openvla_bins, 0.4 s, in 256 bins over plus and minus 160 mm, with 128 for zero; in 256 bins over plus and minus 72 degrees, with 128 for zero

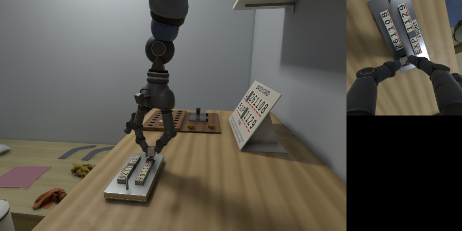R -58 83 637, -9 97 23, -82 -20 53, 63, tips 0 -18 176, 15 17 179, -15 118 160. Base. Camera 1122, -1 -96 -27

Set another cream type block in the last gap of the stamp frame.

128 135 129 128 128 128 81 128 128 128 128 128 128 128 128 128 128 128 128
